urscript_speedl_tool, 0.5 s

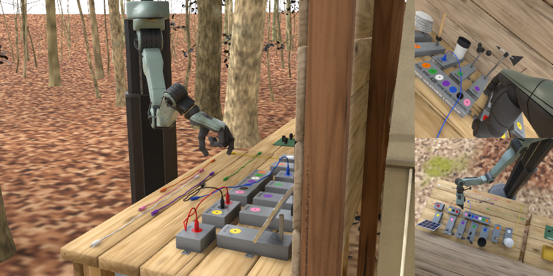R 31 425 1600, 11 99 0, 95 -11 -28, 45, tips 19 12 145, 20 99 146, 7 52 89, -13 48 80. Base. Camera 625, 0 23 97, 100 2 0

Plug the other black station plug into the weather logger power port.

speedl(in_tool([0.147, -0.136, 0.110, 0.09, 0.89, -0.11]), a=5)
rq_move(216)
set_thumb([0.006, 0.038, -0.034])
set_index([0.007, -0.035, -0.031])
set_middle([0.000, 0.000, 0.000])
set_ring([0.000, 0.000, 0.000])
set_base([0.000, 0.000, 0.000])
